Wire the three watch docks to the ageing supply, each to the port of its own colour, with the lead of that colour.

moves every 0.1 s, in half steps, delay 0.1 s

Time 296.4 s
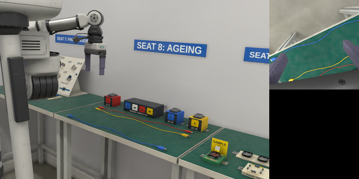C512 R458549542501600500437500578110e371513536

hold
B504500503
B516501512
B532502524
B546503535
B555504542
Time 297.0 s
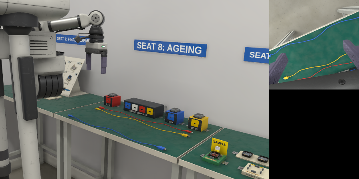C512 R459549554501600500433500574110e373513543

B560505545
B559505545
B553504540
B542503532
B527502521
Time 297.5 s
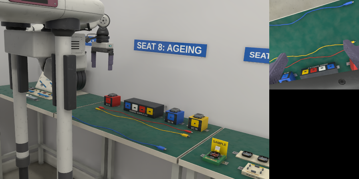C512 R461550585500600500423500564110e377513562

B511501510
hold
hold
hold
hold
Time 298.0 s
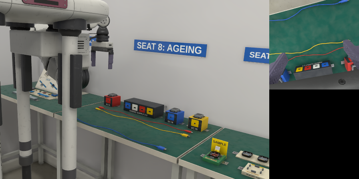C512 R460549588501600500422500562110e376513564

hold
hold
E498501
E483507
E459518
E440526
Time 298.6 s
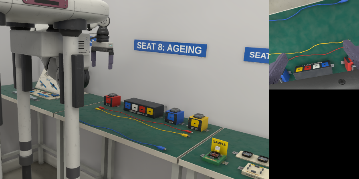C512 R460549588500600500422500562110e376513564

E440527
E458518
hold
hold
hold
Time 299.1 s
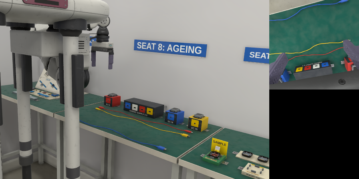C512 R460549588500600500422500562110e376513564

hold
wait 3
R502500499499498498500
R506502498497494497500
R509504495496490495500
R515506493494486492500
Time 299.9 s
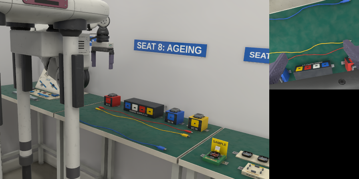C512 R462550588503600498419503558110e376513564

R519506492490480490500
R525506490486474488500
R528506487483468485500e497502497
R534506485479462484500e495502497
R539502484475458482500e496504498
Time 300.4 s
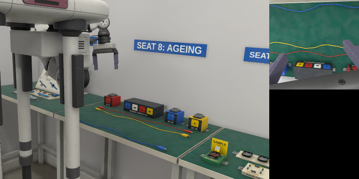C512 R468551585515598488409519536110e376514564

R544500485471452483500
R546498486466448484500
R548492487462442482500
R551488490456438484500
R555482495449434485500
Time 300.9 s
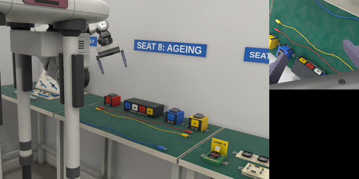C512 R480550581540587472409536481110e375516564

R557478500445432486500
R555472507439428488500
R554468516430426490500
R553464527423426490500e493514501
R549462538418426491500e494518502
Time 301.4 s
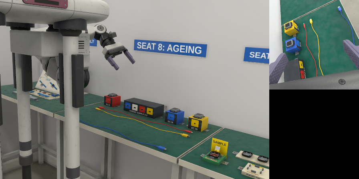C512 R494543584570561464447511416110e374518564

R543460550413426491500e494514499
R536462561407428493500e494512499
R529466574401430492500e493514501
R521470586397432490500e492516499
R511476596395432487500e492514496
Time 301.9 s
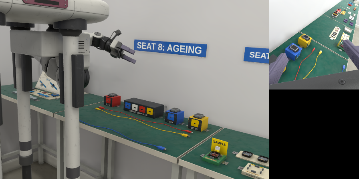C512 R503534601593529479502437422110e373521564

R500484602392434484500e491514495
R490496608391438483500e492512496
R479506614388440479500e493512498
R469518615390442475500e493514498
R459528612393444473500e492514496
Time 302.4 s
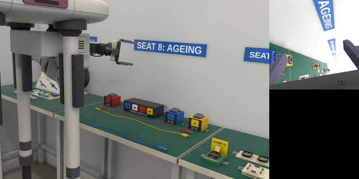C512 R500534629598509517506401515110e371524564

R451540609397444470500e495510497
R445550604400446468500e495508497
R438560596403446465500e495508497
R433566585407448464500e495508497
R429570575414448464500
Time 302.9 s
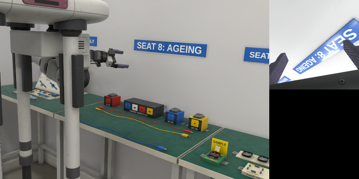C512 R485547655583513554458453578110e370526563

R429574565420448464500
R429578555427450467500e496506498
R430576544434452466500e495508497
R432574534441452468500e495508497
R436570526445454470500e499504498
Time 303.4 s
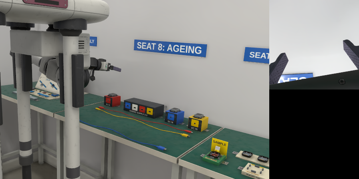C512 R466567668561531573421520558110e369529562

R441564519452458472500e499500498
R449560513458462477500
R454554506464466480500
R460546504469470481500e499502498
R466538502475476484500
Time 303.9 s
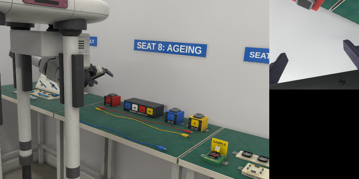C512 R452583671543548576417554513110e368530562

R474530500481480489500
R482522499487486493500e501500502
R489514499491490495500
R494506499
hold
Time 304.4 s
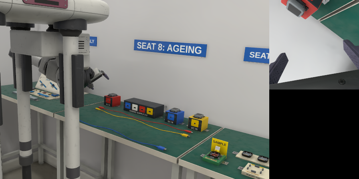C512 R449587671539553575419559500110e368530562

hold
R500502500498500501460
R502506493491494502460
R503512485481488502460
R507518477473484504500
R507520474468482505460e525468518
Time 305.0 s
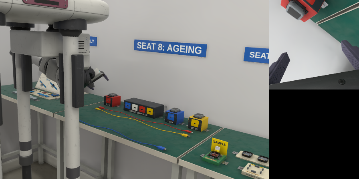C512 R449589669534560572418557491089e371525564

R509522472465480505460e519492521
R507522471464480506462e516508523
R507522471464482506500e521504526
R509520470464482506500e527492527
R509518470465480505500e533484528
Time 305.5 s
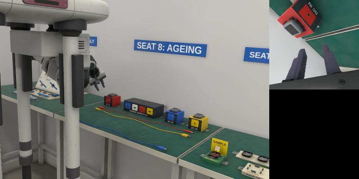C512 R451594661519581555420545461029e377524570

R509518470465480505500e533486528
R509520470465480505500e534492529
R506520469465480505500e534496529
R508518468464480506500
R508516468464480506500
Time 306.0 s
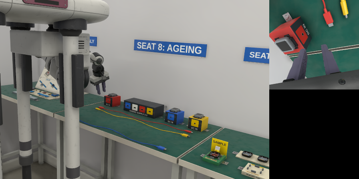C512 R453599653507595529428526435029e385522577

R511518468465480505500
R509518470468482505500
R509516472473486504500
R508512475481490502500
R505508483491494502500
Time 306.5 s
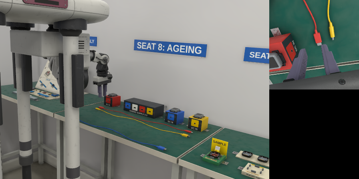C512 R455604645500600502439501420029e392524583

hold
R500500500498500501500
hold
hold
hold
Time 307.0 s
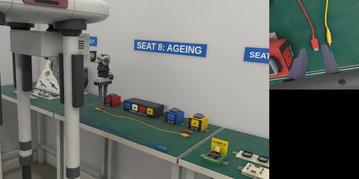C512 R455604644500600500440500420029e392525583

R500498500
R500498500502498499500
hold
R500500500500500500500
hold
hold
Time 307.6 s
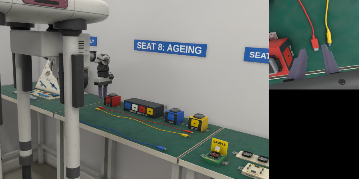C512 R455604644500600500441500420029e392524583

hold
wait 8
R495522504e501504502
R491542508
R489558509500502500500
R489558509
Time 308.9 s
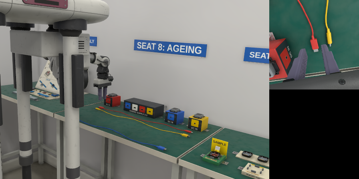C512 R454609645500600500440500420029e392528584

R494554505
R497544503
R498532501
R498522501e503506503
R500510500
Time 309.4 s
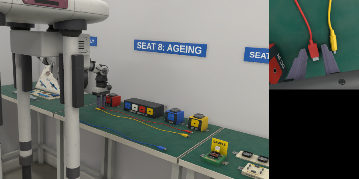C512 R453621646500600500440500420029e392534586

R500504500
hold
R500504500500500500471
hold
hold
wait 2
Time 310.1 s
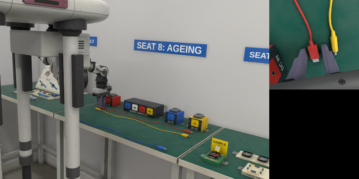C512 R453621646499600500440499420018e392533586

hold
hold
hold
R501482502502506499500
R503460500502516499500
R508444494500526500500
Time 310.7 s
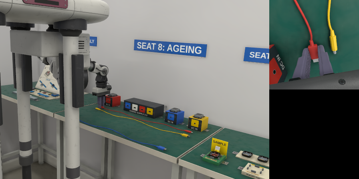C512 R453616646500600501434500425016e392532585

R516446485500534500500
R530458476500538500500e505474496
R538472467500538500500e511478501
R547486462500538500500
R547496460500540500500
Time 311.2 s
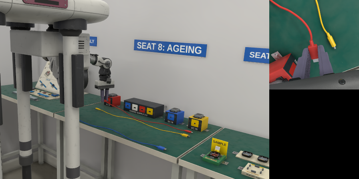C512 R461608639500600501415500448016e393526584

R547502460498540501500
R545504461498538501500
R548502461500538500500e519498511
R547502460500538500500e518496509
R545502461500538500500e519498511
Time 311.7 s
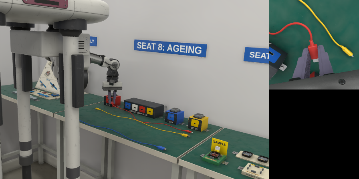C512 R473608629500600500402500480016e397527587

R547502460500538500500e520502512
R547502460500538500500e523502512
R547502460500538500500e527504514
R548502461500540500500e527504514
R548502461499540498500e527504514
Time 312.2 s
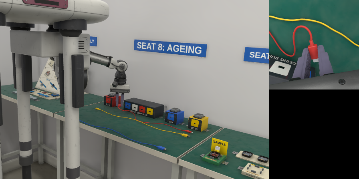C512 R487609618500600500402500519016e403527590

R547502460500538500500
R548502461500538500500
R549502465500538500500
R552504469500538500500
R554504477500538500500e544506516
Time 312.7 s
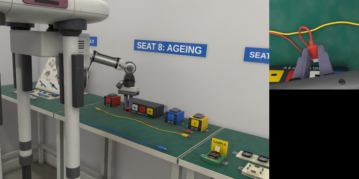C512 R498610610500600500412500548016e412529594

R554504490500534500500e549508517
R551504505502522499500e544506513
R544504513
R526504510500502500500
hold
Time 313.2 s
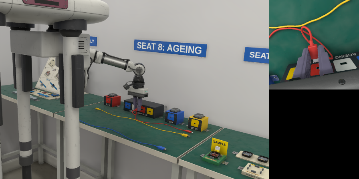C512 R509611610500600500422500562016e423531598

hold
hold
hold
hold
R502506509
R504512515
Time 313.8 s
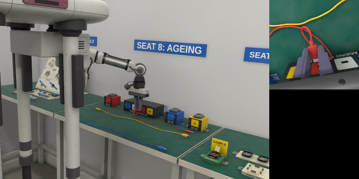C512 R510611611500600500422500562016e423532598

R507512515
R508508514
R510504515
R511502514
R510500512
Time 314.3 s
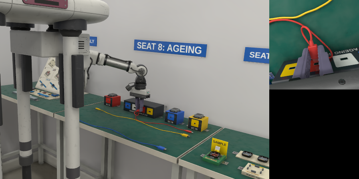C512 R512613615500600500422500562016e426534599

R509500511
R508498514
R511498514
R514498517
R516498520
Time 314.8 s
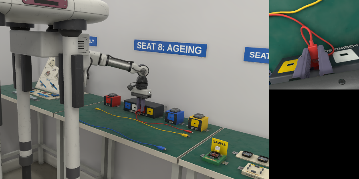C512 R513613617498600498422499562016e428535599

hold
hold
R505500506505500496500
R500500500e490490498
R499500498
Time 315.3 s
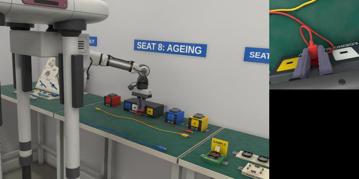C512 R514613617499600499422499562016e428535599

R499498498
R499498498
hold
R499498498500500500514
hold
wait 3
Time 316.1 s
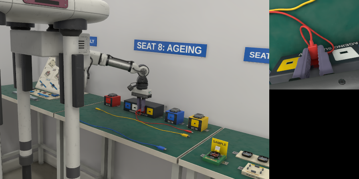C512 R513613617499600500422499562030e428534599

hold
hold
hold
R498474494500504500500
R499450486500508500500
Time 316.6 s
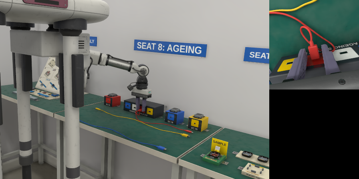C512 R513613617499600500422499562030e427533599

R507442474500520500500
R519454459500530500493e509474495
R530470451500536500500e522480498
R537484444500538500500e530490502
R540492442500538500500e537498504
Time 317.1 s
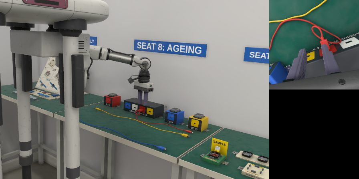C512 R519601606499600500441499581023e430528598

R540496442500538500500e538498503
R542496443500538500500
R542496443500538500500
R543498445500538500500
R545498448500538500500
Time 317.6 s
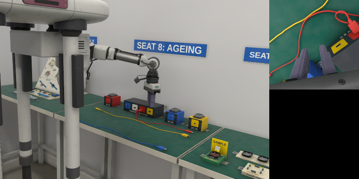C512 R528600593499600501468499595023e441529599

R549498450500536500500e553502499
R551500451500536500500e556502496
R552502453499538498500e557504495
R553502455499538498500
R555502456500536500500
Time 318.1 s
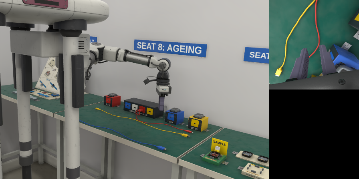C512 R541600580500600500502500600023e455530598

R556504458500536500500
R557506459500538500500e563510485
R558506461500538497500e563508483
R560506462500538497500e562510481
R559506465499536498500e561514479
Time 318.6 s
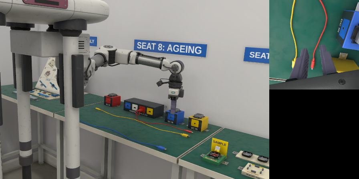C512 R556601570500600500535500594023e472533594

R559508465500536500500
R558508466502534499500
R549506471502528499500
R539504479500518500500
R521502488
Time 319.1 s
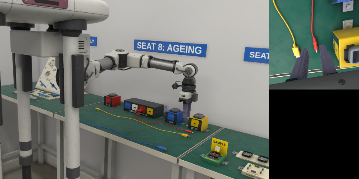C512 R571603561499600500561500579023e486537588

R509500495499502498500
hold
R500500500
hold
hold
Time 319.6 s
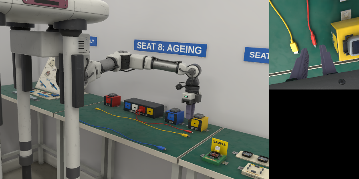C512 R572603560500600500562500579023e486538588

R499522498e500502500
R499544498
R500558497
R500560497
R500556500
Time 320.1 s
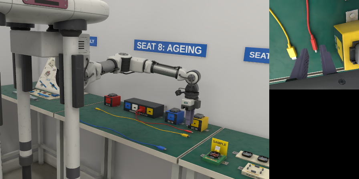C512 R572614560500600500562500579023e487542588

R500546500
R500532500e506510498
R499522498
R500512500
hold
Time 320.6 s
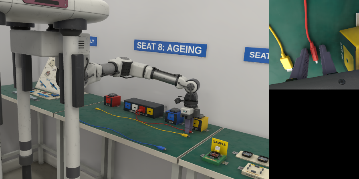C512 R572621560500600500562500579023e488546588

R500506500500500500477
hold
hold
hold
hold
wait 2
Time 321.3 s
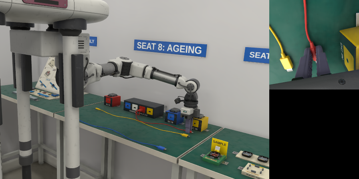C512 R572621560500600500562500579009e488546588

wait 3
R499476498500494500500
R492446499500488500500
R469428507500480500500e470456514
R441436516498472501500e443452525
R418462532498468501500
R406486545500468503500
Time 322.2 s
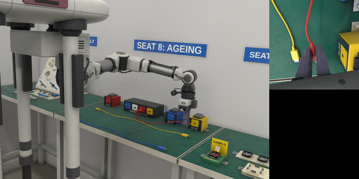C512 R564608562501600500548500588009e477537593

R401498549500468503500e401486533
R399500550500468500500e395488528
R399502550500466500500e394486521
R399502550498466501500e393486514
R401502549500468503500
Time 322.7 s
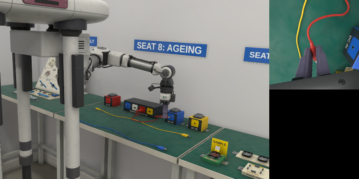C512 R538608574501600500520500598009e450533599

R401500549500468503500
R401500549500468500500e393490494
R401502552500468500500e392488487
R402502553501468502500e395490482
R404502557498468501500e402496477
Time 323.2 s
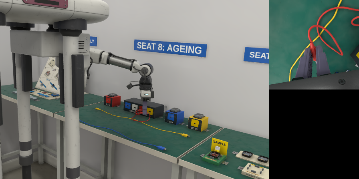C512 R512608587501600500491500600009e422531597

R408500561498468501500e408492472
R412502566500468500500e417498470
R417502572501468502500e426498469
R421502577501468502500e435500470
R424502581500468500500e447502473
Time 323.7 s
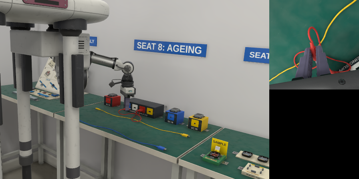C512 R489608604500600500463500593009e400531590

R427502585500468500500e456504477
R431504586500468500500e468506482
R433504590500468500500e476506486
R435504591500468500500e482508491
R438504591501468502500e488510494
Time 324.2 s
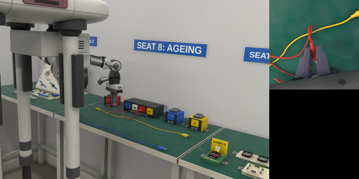C512 R471609626500600499438501578009e392532585

R452508593501468502500e505514506
R468514590501470502500e521518516
R489516576502482499500e530514522
R503514554502492499500e528514519
R507506528
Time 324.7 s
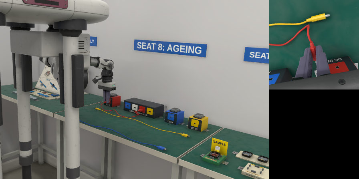C512 R462612648500600499422501562009e396536589

hold
hold
hold
R489502512500500503500
R478502523
